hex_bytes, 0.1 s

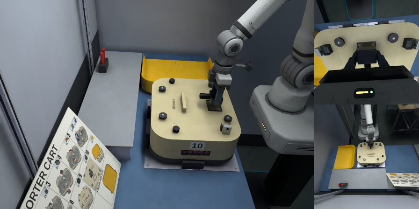R 258 583 781, -1 100 0, 1 0 -100, 55. Base. Camera 769, 4 63 78, 100 -6 0

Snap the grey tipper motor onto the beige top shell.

80A800817800800800959800800800
